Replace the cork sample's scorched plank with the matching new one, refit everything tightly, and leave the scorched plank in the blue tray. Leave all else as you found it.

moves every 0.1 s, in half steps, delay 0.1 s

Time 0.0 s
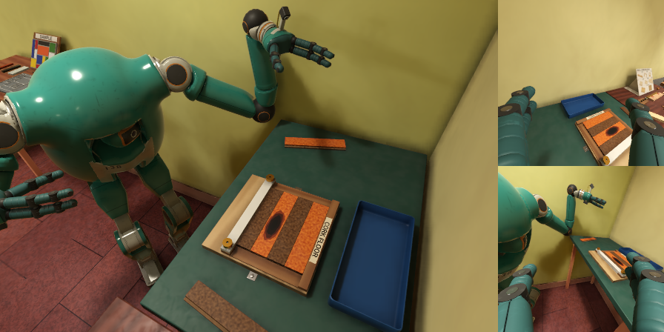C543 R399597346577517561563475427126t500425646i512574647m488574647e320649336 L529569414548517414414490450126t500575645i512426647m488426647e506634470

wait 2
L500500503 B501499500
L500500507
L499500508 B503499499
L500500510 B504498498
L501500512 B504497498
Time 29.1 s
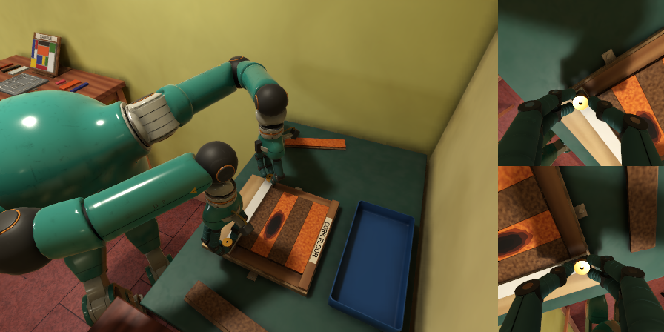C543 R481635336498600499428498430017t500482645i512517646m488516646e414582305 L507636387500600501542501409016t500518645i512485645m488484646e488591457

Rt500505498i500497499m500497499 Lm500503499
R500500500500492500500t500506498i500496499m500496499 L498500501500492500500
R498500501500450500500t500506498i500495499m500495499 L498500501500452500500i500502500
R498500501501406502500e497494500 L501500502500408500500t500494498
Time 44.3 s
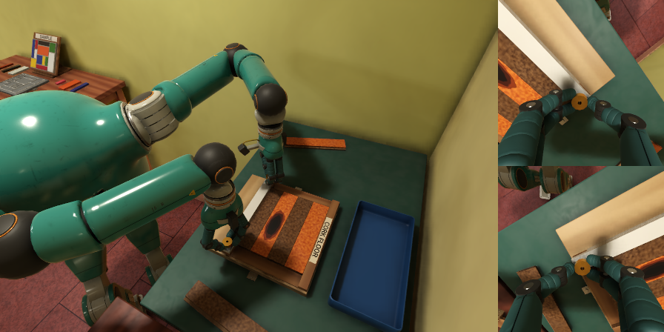C543 R480635335499600499565502576015t500483645i512516646m488515646e414582303 L507636388500600501452499588015t500517645i512485646m488485646e486581458

R500500503501388502500t500505498 L496500498498390501500
R501500502501388502500t500506498 L496500498498390501500
R501500502503390500500e498496501 L498500497500390500500
R498500501503390500500 L498500497500390500500e504500495
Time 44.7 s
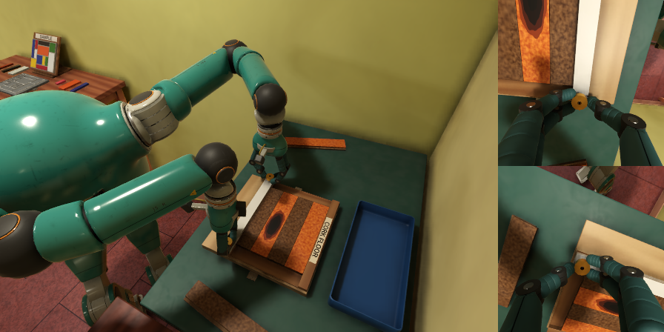C543 R481635335498600500478500598014t500483645i512516646m488515645e414583304 L507636387500600501401500514015t500516645i512484647m488485646e485579458

R498498501502388499500 L498498497500390500500
R500498503501388502500 L499498498500390500500
R498498501501388502500 L500498497500390500500
R498496501503390500500e501496502 L500496497500390500500
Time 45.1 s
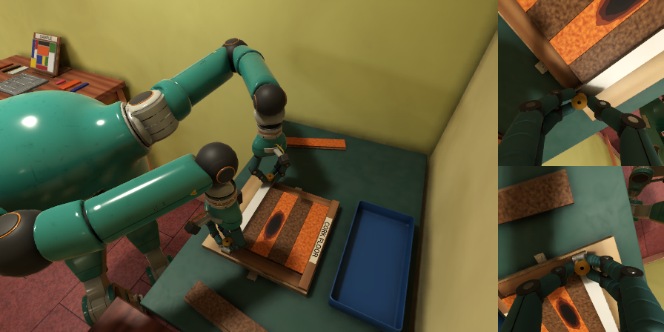C543 R481635336498600499418499558015t500483645i512516646m488514645e414583304 L507636387500600501416500445015t500516645i512484647m488485646e486578458

R498494501503390500500 L500494497500390500500e505506496
R498494501502388499500 L500494497500388500500e506518498
R498494501500396500500 L502494499500396500500
R498494501500436500500 L500494500502436499500t500496499i500505498
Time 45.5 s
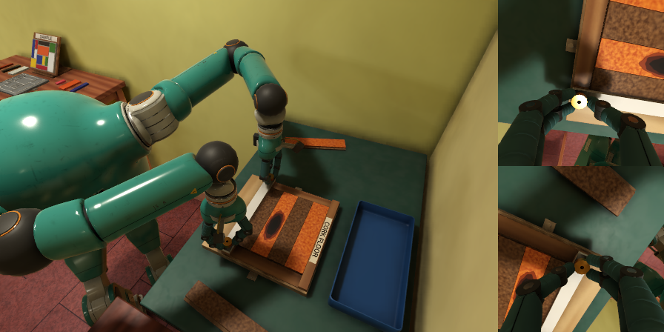C543 R481634336498600499403498475015t500483645i512516646m488515646e414583304 L507635387499600501488501401015t500516645i512484647m488485646e486580458

R500494500500476500500 L500496500502476499500
L500496500500496500500m500503499
Lt500497498i500504498
Lt500497499i500503499m500502500
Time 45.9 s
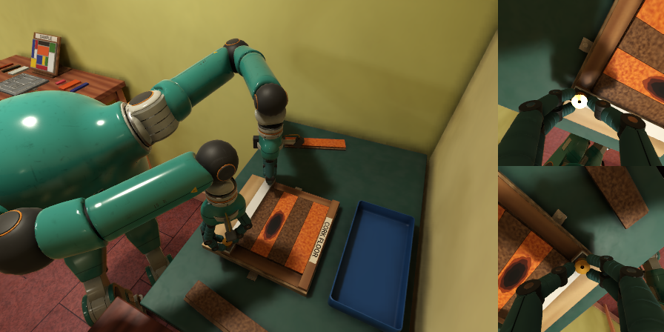C543 R481634336498600499404498471015t500484645i512516647m488515646e414583305 L507635387499600501492501400016t500517645i512484647m488484647e486579457

Rt500505499 Lt500498499i500502499m500501499
R499496498500502500500t500502500i500499500m500499500 Lt500496499i500504499m500503499
R499496498500510500500t500499500i500501500m500501500
R499496498500550500500t500498499i500502500m500502500 Li500504498
R499498498497592500500t500497499i500504500m500503500e500496500
R499500498497612500500t500496500i500504500m500504500 Lt500497499i500503499m500502499
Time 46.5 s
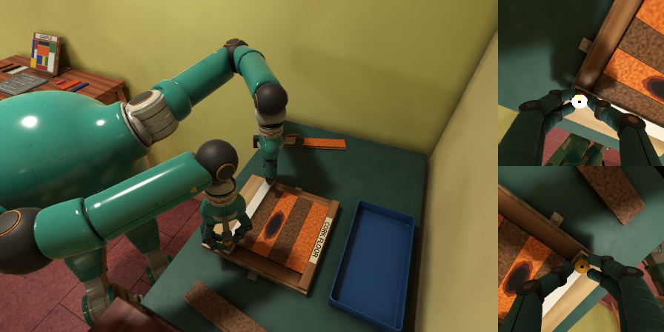C543 R481634336498600499400498496018t500481645i512517647m488517646e414582305 L507635387499600501492501400015t500517646i512484647m488485646e486579458

R499500498497616500500i500504500 Lt500498499
R497500500499618498500m500503500e498496494
R497502500499618498500 Li500503499
R499502498497618500500t500499500
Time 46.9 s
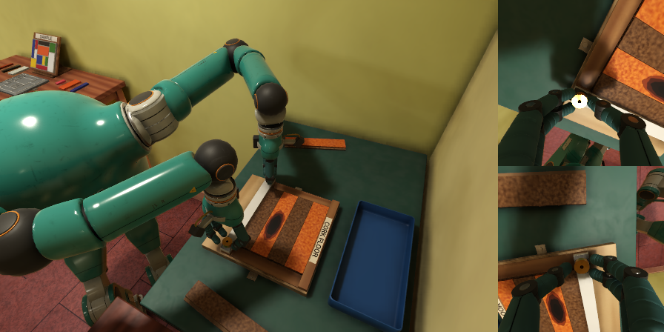C543 R480633335499600499433500574026t500478646i512522647m488520646e414582304 L507635387499600501492501400016t500517646i512484647m488484646e486579458

R497502500498618501500 Lt500497499
R498500501500618500500m500501501e502496499 Lt500496499i500504498
R498500501499618498500 Lm500503499
R497500500497618500500
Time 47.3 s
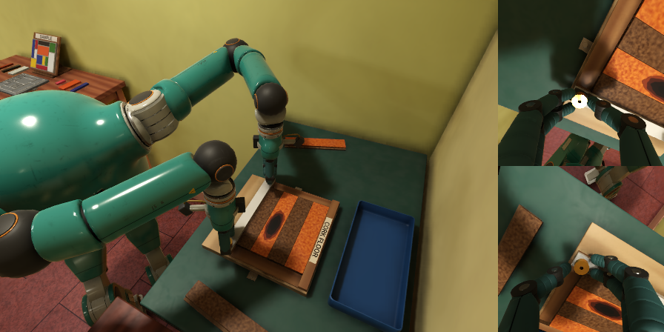C543 R480634335498600500514501599027t500477646i512522647m488522647e414582303 L507635387499600501492501400015t500517646i512484647m488485646e486579457

R497498500497618500500
R498500501497618500500e497494500
R500500503497618500500 Lt500497499i500503499m500502499
R501500502499618498500
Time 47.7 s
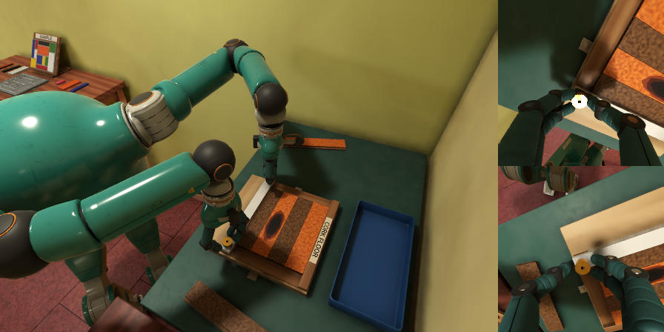C543 R480634336498600498591502542027t500477646i512522647m488522647e414581304 L507635387499600501492501400015t500517646i512484646m488485646e486579458

R498500501499618498500
R500500500497618500500e498492501
R500500500498618501500
R501498502499618498500
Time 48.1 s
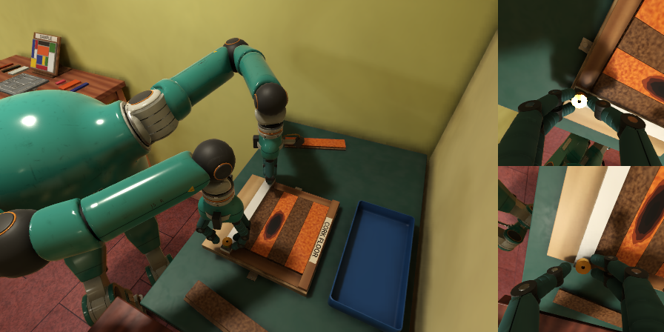C543 R480634336498600499594501467027t500477646i512522647m488522647e414581304 L507635387499600501492501400015t500517646i512484646m488484646e486579457

R500500503499618498500
R501500502497618500500e501496504
R503500500497618500500
R500502500497618500500
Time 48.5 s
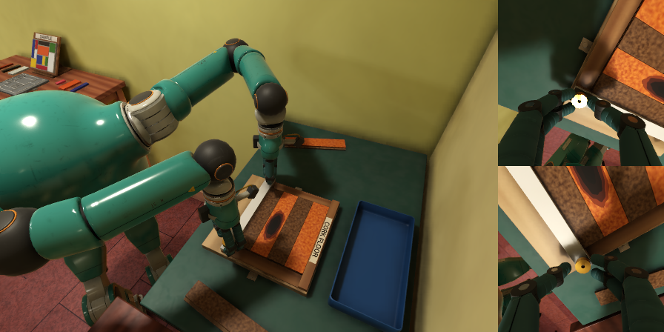C543 R480634336498600499535500406027t500477646i512522647m488522647e414580304 L507635387499600501492501400015t500517646i512484646m488484646e486579458

R500504500497618500500e497500500
R502504499497618500500
R503504500499612498500t500504500i500495500m500495500
R500504500500578500500t500505500i500494500m500494500
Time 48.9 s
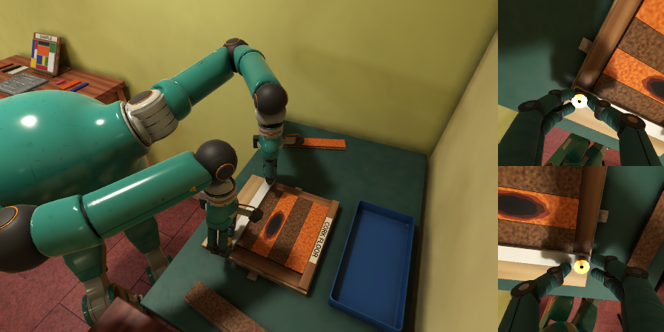C543 R480635336498600499450498413027t500477646i512522647m488522647e414581304 L507635387499600501492501400015t500517646i512484646m488484646e486579458

R500500500500538500500t500505500e500496500
R500500500500514500500t500503499i500497499m500497499
Rt500506498i500495498m500495498
hold
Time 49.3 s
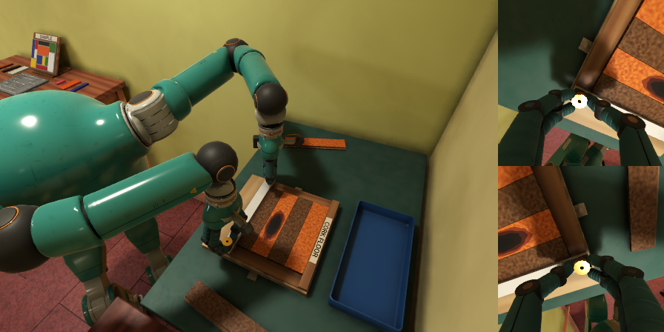C543 R480635336498600500428498430017t500482645i512517647m488516647e414581304 L507635387499600501492501400015t500517646i512484646m488484646e486579458

Rt500504499i500497499m500497499
R500498500500492500500
R498498501500454500500
R498498501500412500500
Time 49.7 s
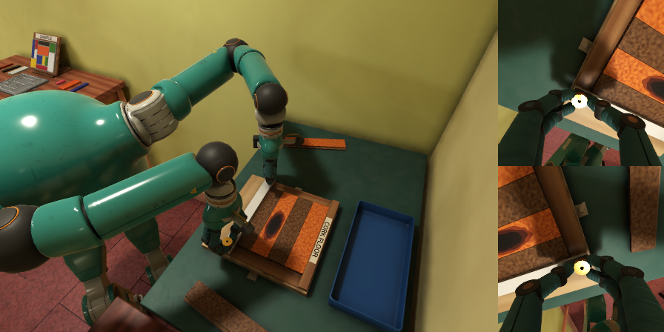C543 R480635336498600499439498421015t500483645i512516646m488514646e414581304 L507635387499600501492501400015t500517646i512484646m488484646e486579458

R498500501503394500500i500497499e499498498
R497500500503390500500
R497498500503388500500
R498498501503388500500
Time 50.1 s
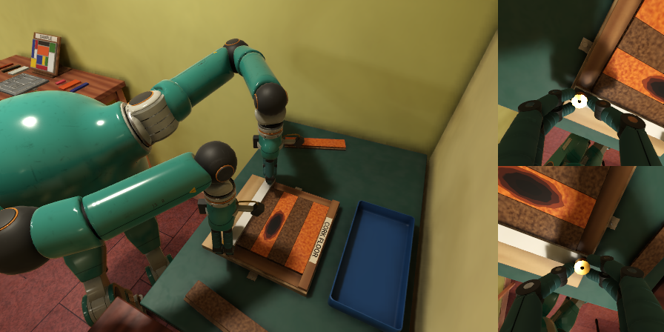C543 R480635336498600499515500401015t500483645i512516646m488515646e414581304 L507635387499600501492501400015t500517646i512484646m488484646e486579457

R498500501503390500500t500505498i500496499m500497499e499498498
R497500500502388499500t500504499m500498500
R499498498502388499500m500497499
R500498500501390502500t500503499
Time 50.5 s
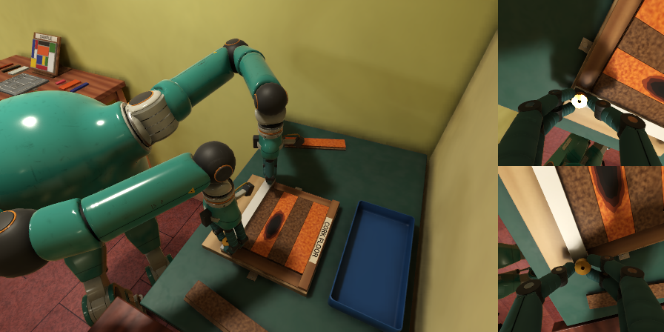C543 R480635336499600499583501445015t500484645i512517647m488515646e414582303 L507635387499600501492501400015t500517646i512484646m488484646e486579458

R500500500501390502500m500496499e498498501
R499500498503388500500t500504499i500495499
R499500498503388500500t500505498
R500500500501390502500
